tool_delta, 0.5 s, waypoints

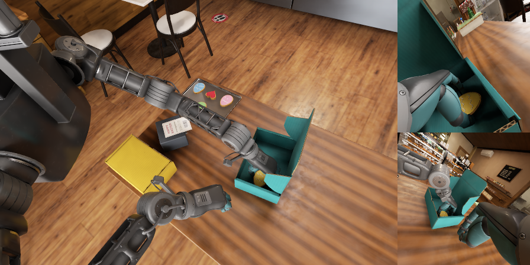R -37 678 213, 20 98 9, 93 -22 28, 0, tips 14 42 123, 22 51 125, 4 50 125, -12 51 122. L 122 821 340, 2 100 -1, -89 2 45, 50, tips 16 -10 124, 21 -75 125, 4 -75 126, -12 -70 122. Base. Camera 839, -12 82 56, 99 14 0

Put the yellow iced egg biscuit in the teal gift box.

R500500500t501501500i500499500m500499500r500500500 L500501503500500500505t500503500i500496500m500497500r500496500 B500500500
